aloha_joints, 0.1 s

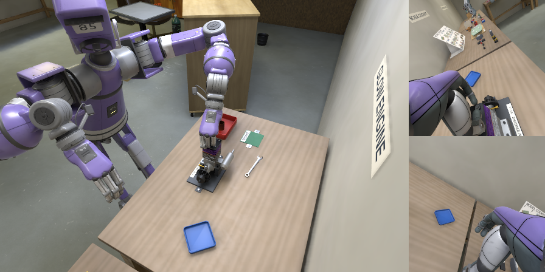R joints 124 80 -76 132 77 -83 53, 428 -273 262, -1 0 -100, 100 -1 -1, 69, tips 15 5 125, 21 89 125, 4 89 126, -12 89 122. L joints 134 50 -114 111 104 -41 -10, 480 90 158, 0 1 -100, -42 91 1, 4, tips 17 -33 106, 18 -61 108, 6 -43 73, -10 -40 64. Torso joints 439. Base. Camera 876 -425 796, -46 58 -68, 79 61 -1
[2.342, 0.864, -1.993, 1.942, 1.818, -0.712, -0.181, 0.04, 0.017, -0.033, 0.106, 0.018, -0.061, 0.108, 0.006, -0.043, 0.073, -0.010, -0.040, 0.064, 2.157, 1.398, -1.327, 2.306, 1.345, -1.452, 0.918, 0.72, 0.015, 0.005, 0.125, 0.021, 0.089, 0.125, 0.004, 0.089, 0.126, -0.012, 0.089, 0.122, 0.439, 0.000, 0.000, 0.000]

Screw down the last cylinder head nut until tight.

[2.417, 0.861, -2.069, 2.066, 1.447, -0.697, 0.460, 0.04, 0.017, -0.033, 0.106, 0.019, -0.061, 0.108, 0.006, -0.043, 0.075, -0.010, -0.040, 0.065, 2.155, 1.397, -1.328, 2.306, 1.343, -1.451, 0.918, 0.72, 0.015, 0.005, 0.125, 0.021, 0.089, 0.125, 0.004, 0.089, 0.126, -0.012, 0.088, 0.122, 0.440, 0.000, 0.000, 0.000]
